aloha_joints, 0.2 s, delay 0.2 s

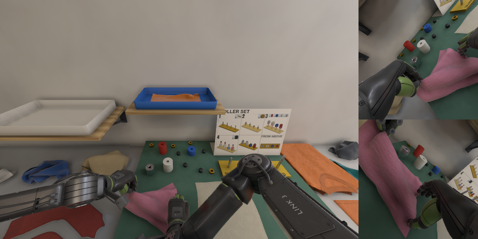R joints 74 5 -119 123 -159 104 -53, 335 21 23, 19 0 -98, 98 0 19, 75, tips 15 1 124, 21 92 125, 4 92 126, -12 92 121, -28 92 108. L joints 72 70 -91 138 40 -61 61, 383 197 105, 3 -1 -100, -94 33 -3, 0, tips 15 -53 119, 22 -58 126, 4 -56 125, -12 -50 122, -28 -52 109. Torso joints 469. Base. Head 0 32. Camera 111 1 612, 85 0 -52, 0 -100 0
[1.259, 1.216, -1.580, 2.406, 0.691, -1.060, 1.061, 0.00, 0.015, -0.053, 0.119, 0.022, -0.058, 0.126, 0.004, -0.056, 0.125, -0.012, -0.050, 0.122, -0.028, -0.052, 0.109, 1.300, 0.094, -2.081, 2.140, -2.776, 1.808, -0.932, 0.78, 0.015, 0.001, 0.124, 0.021, 0.092, 0.125, 0.004, 0.092, 0.126, -0.012, 0.092, 0.121, -0.028, 0.092, 0.108, 0.469, 0.000, 0.000, 0.000, 0.003, 0.550]

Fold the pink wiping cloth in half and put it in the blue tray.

[1.251, 1.227, -1.584, 2.401, 0.685, -1.041, 1.049, 0.00, 0.021, -0.079, 0.101, 0.019, -0.033, 0.114, 0.005, -0.043, 0.119, -0.012, -0.050, 0.122, -0.028, -0.052, 0.109, 1.297, 0.092, -2.090, 2.137, -2.785, 1.810, -0.930, 0.76, 0.015, 0.003, 0.125, 0.021, 0.092, 0.125, 0.004, 0.092, 0.126, -0.012, 0.093, 0.121, -0.028, 0.094, 0.107, 0.469, 0.000, 0.000, 0.000, 0.006, 0.551]
